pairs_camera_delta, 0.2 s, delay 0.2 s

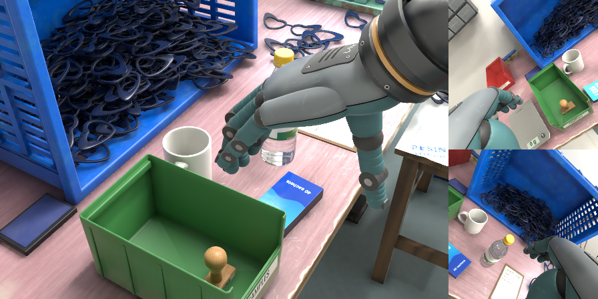R 231 -203 725, 2 77 64, -85 -33 42, 96, tips 15 -12 123, 21 106 124, 4 106 125, -13 107 122, -28 104 102. L 71 17 445, 2 77 64, 85 33 -42, 96, tips 15 12 123, 21 -106 124, 4 -106 125, -13 -107 122, -28 -104 102. Camera 1400, -1 -77 -64

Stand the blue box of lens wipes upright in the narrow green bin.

R: position x=+1 y=+5 z=+4 | L: position x=+0 y=+5 z=+4 rotation rx=-0.1 ry=+0.0 rz=+0.0
